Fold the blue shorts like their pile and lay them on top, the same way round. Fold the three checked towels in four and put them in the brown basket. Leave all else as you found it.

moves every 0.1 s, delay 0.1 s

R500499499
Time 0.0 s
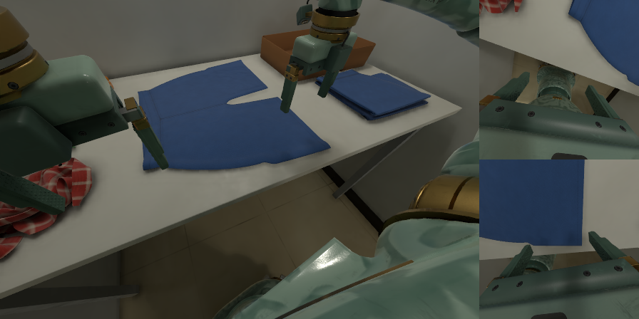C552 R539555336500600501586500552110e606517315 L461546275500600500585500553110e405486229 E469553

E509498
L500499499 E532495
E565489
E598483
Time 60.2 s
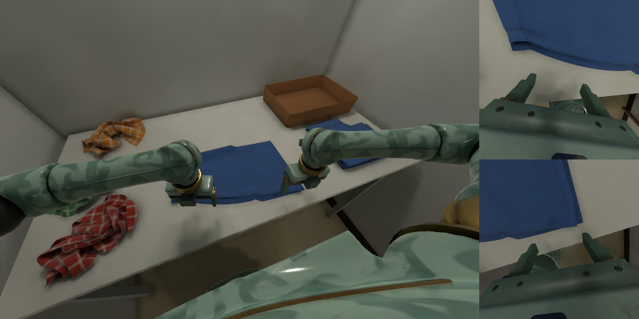C551 R548623317499600502597501523087e618552300 L468620301499600501600501499087e403559271 E480552

R491495500502499501500 L487495509500512501500
R491495500502499501500 L487495509501512501500
R490495500502499501500 L487495509501512501500
R489495500502499501496 L487495509501513501496
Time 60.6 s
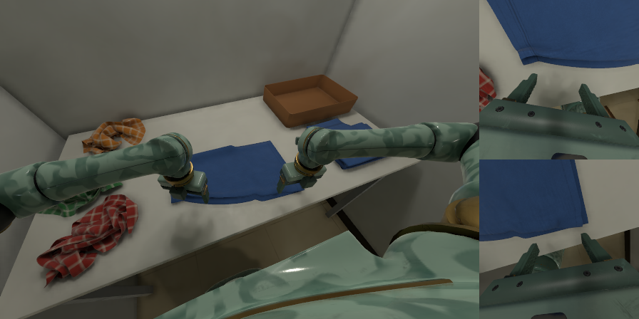C551 R544621317498600505597501525083e616553303 L462618305498600502598502482083e401558269 E480552

R489495500502499500500 L486495510501513501500
R488495500502499500500 L486495510501514501500e495503495
R487496500503500501500 L486495510501514501500
R486496500503500501495 L486496510501515501495
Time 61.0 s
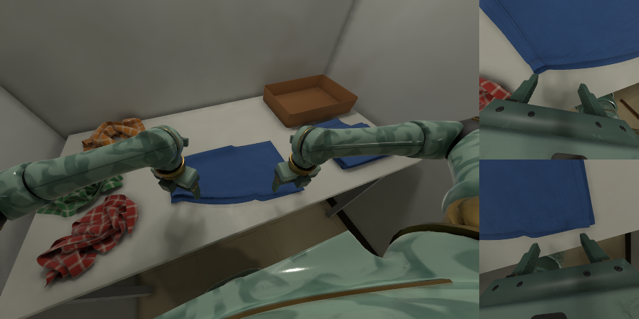C551 R539619317497600508597501526079e613555306 L456616309497600503592504462079e398558268 E480552

R486496500502499501500 L486496511501515501500
R484495500502499501500 L485496512501516501500
R483495500503499501500 L485496511501516502500
R483496500503499501495 L486496511501517502495
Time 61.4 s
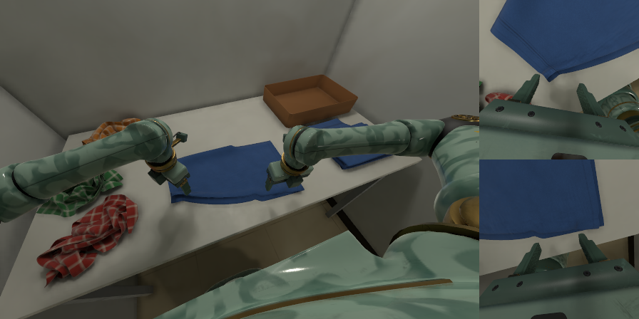C551 R533617317496599512596501527074e608557309 L450615314497600505581506442074e396559266 E480552

R482497500503499501500 L487496512501518501500
R481497500503499501497 L487497513501518501497
R479496500503499501500 L487497512501518501500
R479497500503499501497 L488497512501519502497
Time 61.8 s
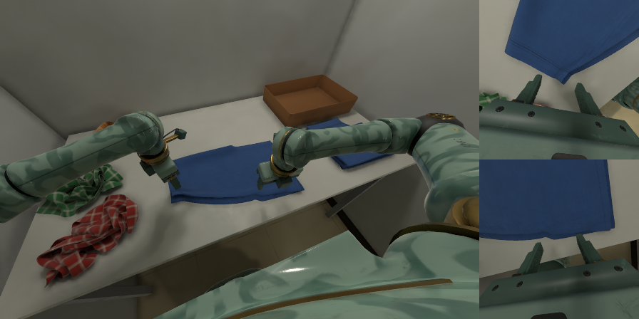C551 R525616317494599516596501528066e601559314 L444613319496600507563508423066e395559264 E480552

R479498500503498501500 L489498512501519502500
R478498500503498501497 L491498513501519501500
R477498500504499501500 L491498513501519501500
R478499500503499501500 L492499512501518502500
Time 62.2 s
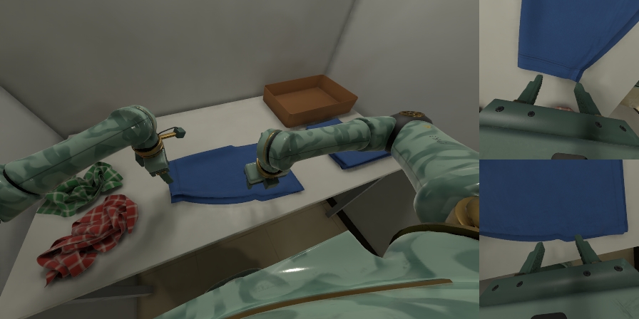C551 R515615317492598520595501530060e592561319 L439612325496600508539509408063e395560264 E480552

R486499499502499501500 L496499507501511501500
L499500502501504500497
hold
hold
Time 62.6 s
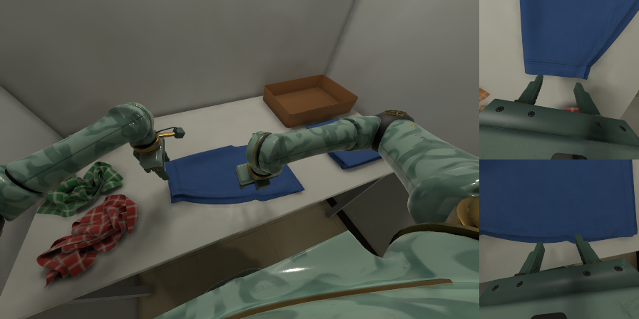C551 R510615317491597523595501531060e585562321 L437613327497599510526510404060e396561264 E480552

hold
hold
R490500500501500500500 L498499505500508501500
R479500500503500501497 L495499510500516503500
R473500500504499501500 L493501513500519503500
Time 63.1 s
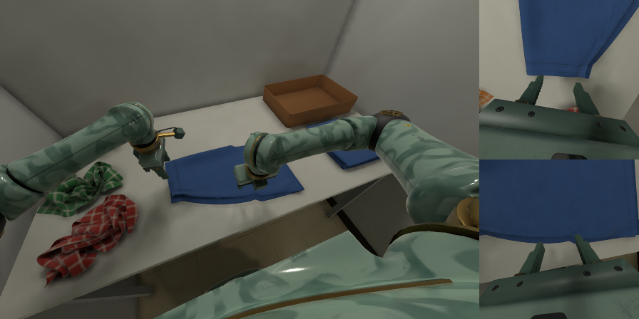C551 R507615317491597524595501531060e584563322 L437612329496599510518511402060e396561265 E480552

R473500500504499501500 L493501512500519503497
R473500499503499501500 L494501511500519503500
R472501500503500501500 L494501511500519503500
R472501500504500502500 L494502511500518503500
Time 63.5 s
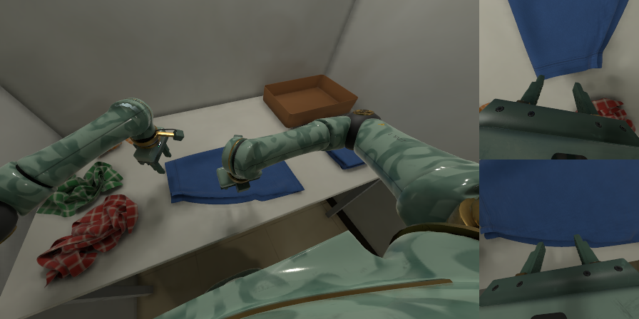C551 R496615317490595529595501532057e571564324 L434613334495599511489510401057e398562266 E480552

R472501500504499502500 L495502510500518503500
R472502499503499501500 L495502510501518502500
R472502499503499501497 L495503510501517502497
R471502499503499501500 L496504509500517503500
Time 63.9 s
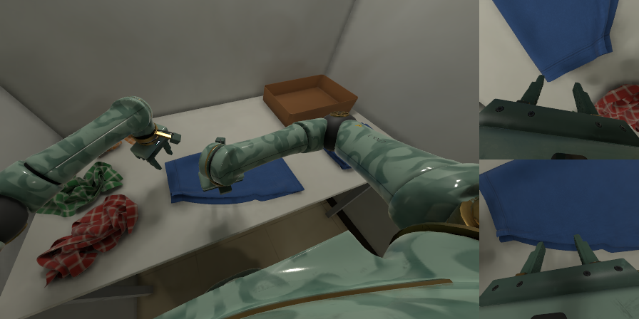C551 R484616317488594533594500533057e559566325 L431614338494599512463509407057e401563268 E480552

R472502500503499502500 L497503508500516503500
R473502500503500502500 L496503508501515502500
R474502499503500501500 L496503507501515502500
R473502499503499501500 L497504507500515502500
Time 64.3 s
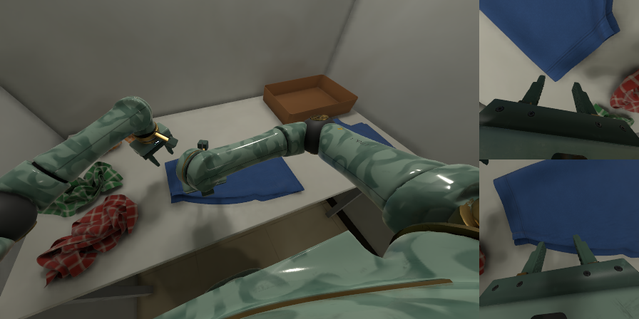C551 R472617317486592537594501533054e548567323 L429616342494599513442507419054e403564269 E480552

R474503499503499501500 L497504507500514502500
R475503499503499501500 L498504506500513502500
R476503499503499501497 L497503506501513502497
R476503499 L498503505501512502497
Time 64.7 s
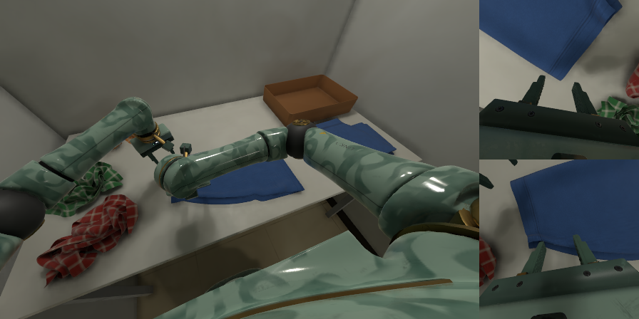C551 R461619317485590541594500535054e537569321 L428618345494599514427505432052e405565270 E480552

R476503499502500501500 L498504505500512502500
R477503500503500502500 L499504505500512502500
R478503499 L498504505500511502500
R478503499502499501500 L498504504500511502500
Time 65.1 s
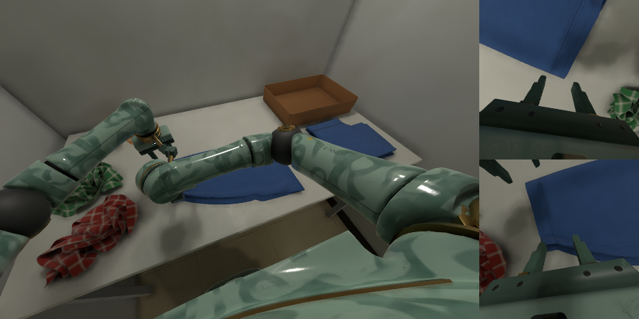C551 R450621317484589544594500535051e528570317 L427620347494599515415503447051e407565271 E480552

R478502500502499501500 L499504504500511501500
R479503499502500501500 L499504503500510501500
R481503499502500501500 L499504503501509502500
R488502499 L500502502501506501500
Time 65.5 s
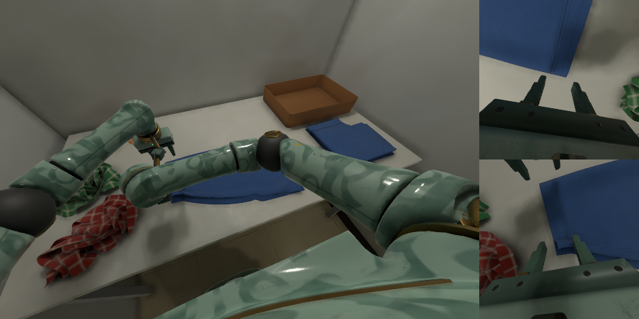C551 R441622317483587546594500535051e521570312 L427622349494599516408501461051e408566271 E480552

R495500500501499501500
hold
R501499499
hold
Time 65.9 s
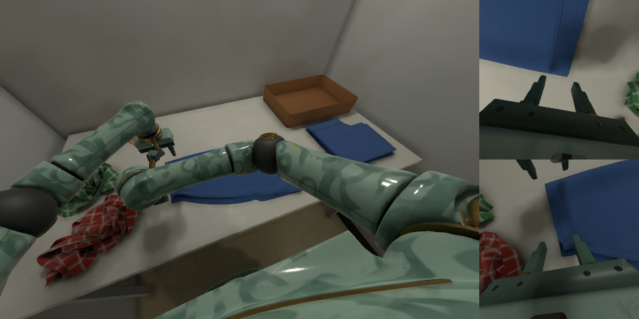C551 R439622317482587547593500536051e518570310 L427622349494598516407500464051e408566271 E480552

hold
R504507509500500500497 L504506499500500500497
R507514516 L508512499500500500495
R508517515 L510515499
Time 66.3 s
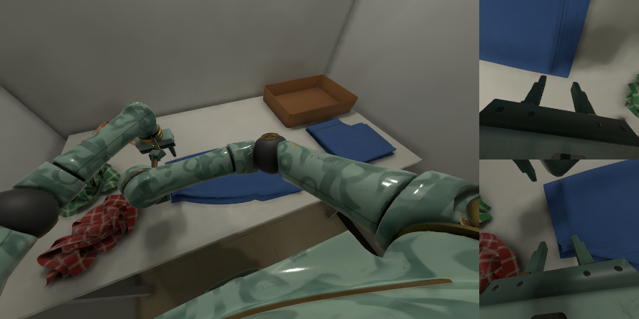C551 R440624319482587547593500536048e519571311 L428624349494598516407500464046e409567271 E480552

R506516507 L508515500
R507515496 L506516499
R509513488 L504516498
R506508490500500500497 L503510499
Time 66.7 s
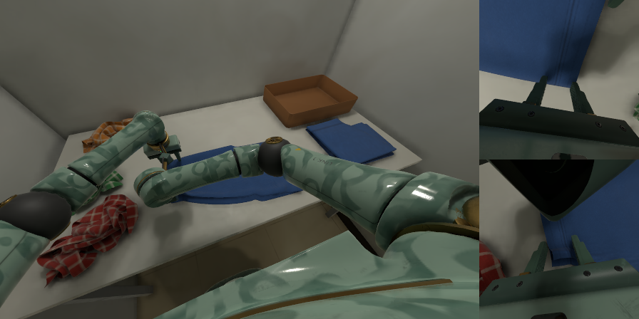C551 R443631320482587546593500536048e522574311 L430631349494598516407500464046e412570272 E480552

hold
hold
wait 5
R500501500 L500501500
R500502500 L500502500
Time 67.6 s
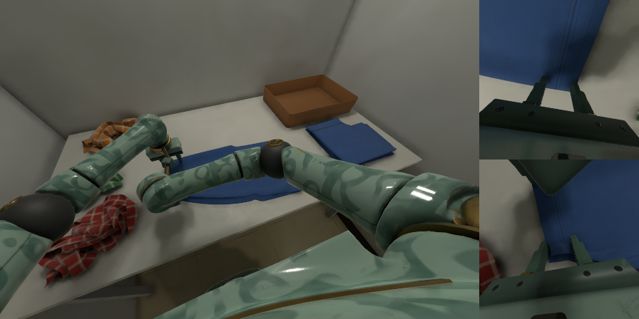C551 R444633319482587546593500536045e523576311 L431633349494598516407500464046e413571271 E480552

R500502501 L500503500
R500502501 L500503500
R500502501 L500503500
R500502501 L500503500
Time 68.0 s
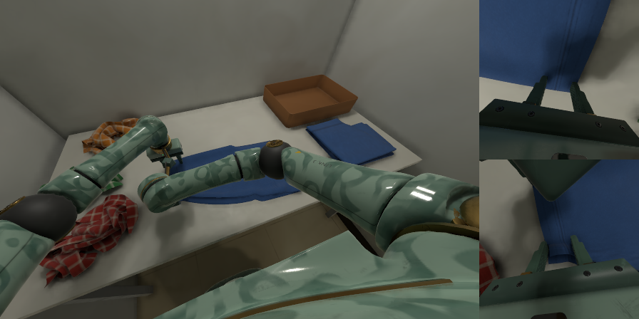C551 R444634320482587546593500536045e523576310 L431634349494598516407500464046e413571271 E480552

R499502501 L500503500
R499503501 L500503500
R500503501 L500503501
R500502501500500500490 L500503501500500500490
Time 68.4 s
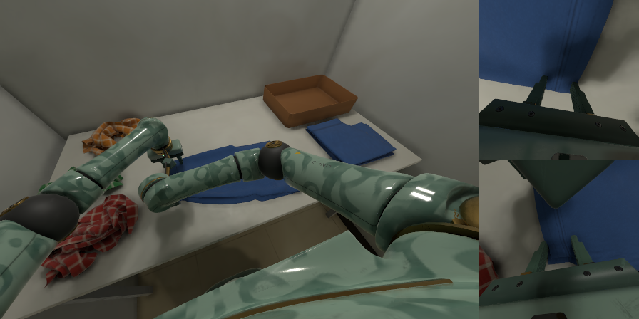C551 R443635320482587547593500536045e523576310 L431636349494598516407500464046e414572272 E480552

L500503501
L499503500500500501497
R500502500500500500497 L499503500
hold
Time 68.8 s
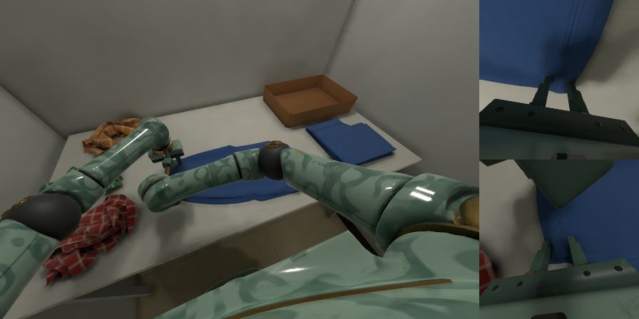C551 R443635320483587547593500536033e522576310 L431636350494598517407500464033e415572272 E480552

R500503500
R500503501500500500490 L499503500499500500490
hold
R499503500499500501490 L498503499500500500490
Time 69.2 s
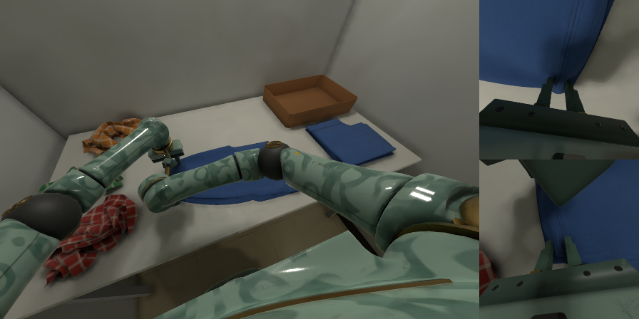C551 R443635321483586547593499536023e522576310 L431636350494599516407500464024e415572272 E480552

R499503500499500501490 L498504499500500501490
R500503500499500500497 L498504500500500501496
hold
R499504500499500500494 L498504499499500500493
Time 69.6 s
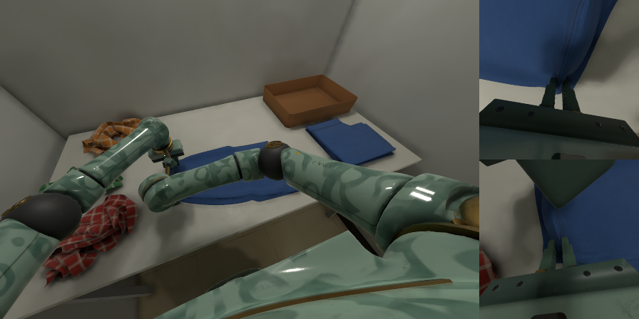C551 R443635321482586547593500536012e522576310 L431636350494598517407500464014e415572272 E480552

R499503500499500500494 L498503499499500500493
L498504500500500501495
R500504499 L498504499500500501495
L498504499500500501495
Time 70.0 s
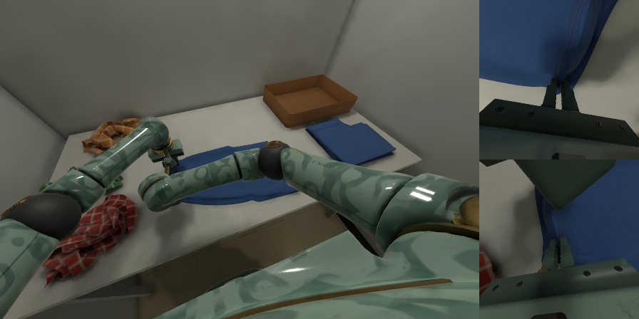C551 R443634321482586547593500535007e522576310 L431636350494598517407500464011e415572272 E480552

hold
L498503499
hold
hold
L498504500
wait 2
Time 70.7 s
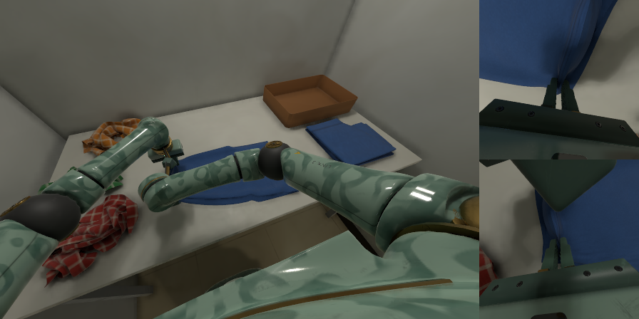C551 R443634321482586547593500535007e522576310 L431636350494598517407500464010e414572272 E480552

L498503499
hold
L498504500
hold
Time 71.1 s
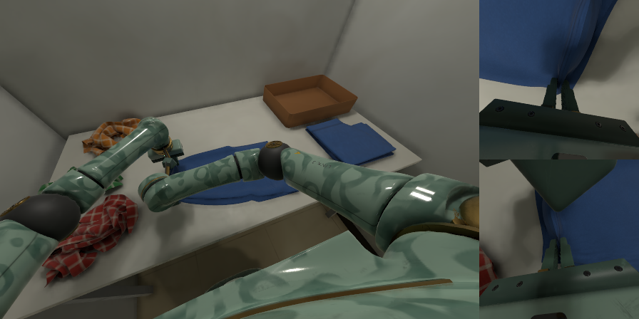C551 R443634321482586547593500535007e522576310 L431636350494598517407500464010e414572272 E480552

hold
hold
L498503499
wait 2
R500504500 L498504500
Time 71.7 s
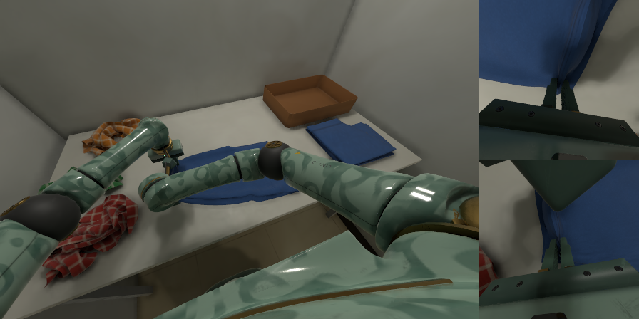C551 R443634321482586547593500535007e522576310 L431636350494598517407500464010e414572272 E480552

hold
R500504499
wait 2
L498503499
hold
L498504500
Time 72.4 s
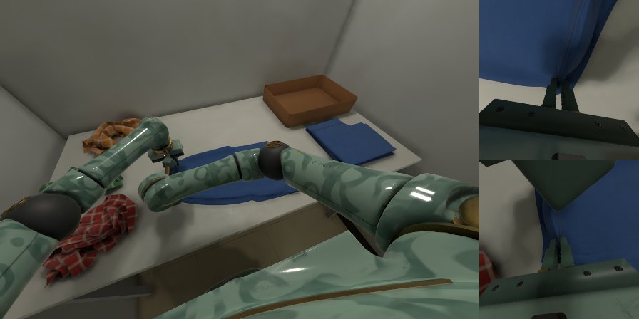C551 R443635321482586547593500535007e522576310 L431636350494598517407500464010e414572272 E480552

hold
hold
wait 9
L498503499
hold
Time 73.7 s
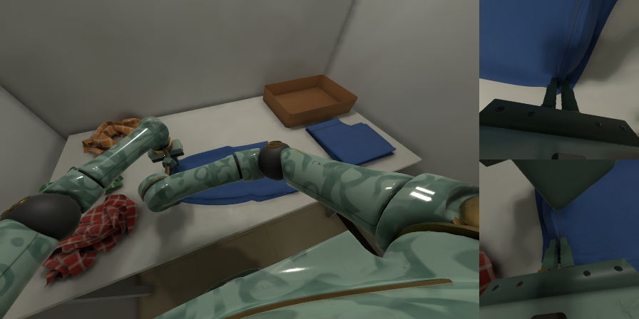C551 R443634321482586547593500535007e522576310 L431636350494598517407500464010e414572272 E480552

L498504500
hold
hold
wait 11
R505497502 L504496501
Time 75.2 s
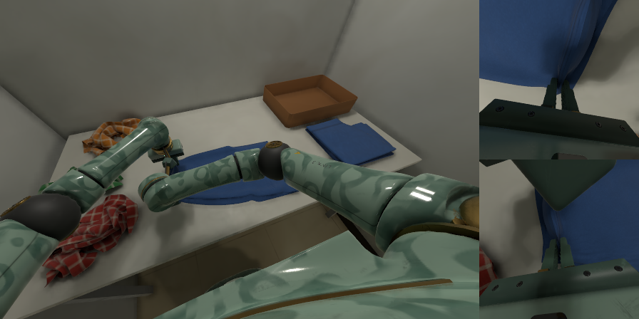C551 R443634321482586547593500535007e522576310 L431636350494598517407500464010e414572272 E480552

R511490504 L510488503
R514485506 L514483505499499500500
R515482505500500500490 L515480505
R514482505 L514481505
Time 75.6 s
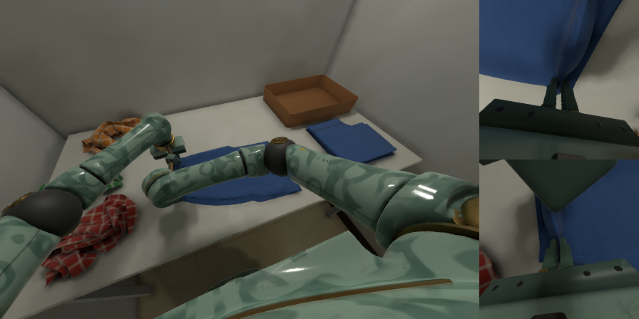C551 R447631322482587546593500536006e527575313 L435632351494599516407500464010e416570273 E480552

R512484504 L513482504
R508490503 L508489503
R503496501
hold
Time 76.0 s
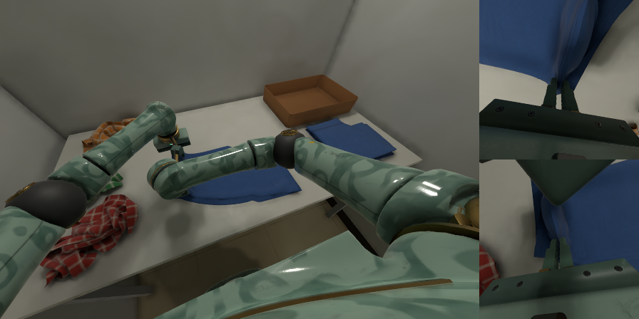C551 R452625324482587547593500536005e531573316 L439625353494599515407500464010e419567276 E480552

hold
hold
R494505496 L494505497
R488510492 L488511495
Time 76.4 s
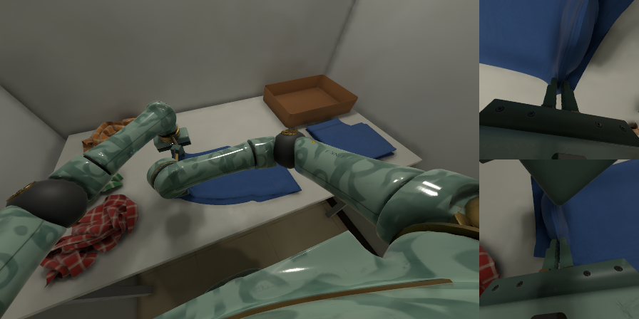C551 R452624324482587547593500536005e531573316 L439625353494599515407500464010e419567276 E480552

R485512491 L485514494
R485512491 L485513494501501500500
R486512491 L486513494
R487511491 L486512494
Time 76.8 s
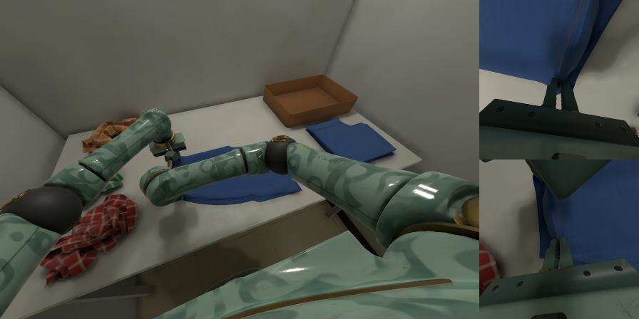C551 R446629321483587547594500535005e525575312 L434630351494599516407500464010e416570273 E480552

R491507493 L491508496
hold
hold
R501500498
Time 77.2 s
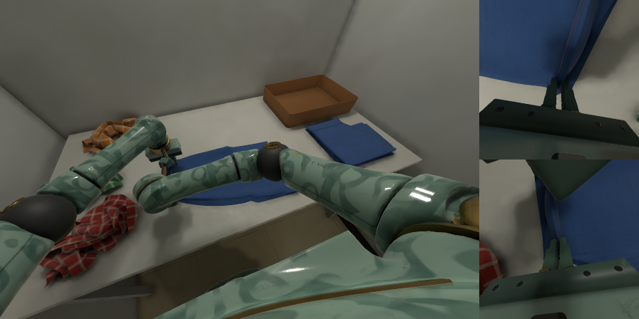C551 R442632319483586547593499536005e522576309 L430634349494599516407500464010e413572271 E480552

R500500498499499500540
R500500498499499500540
R501500499500500500540
R501500500500501500519
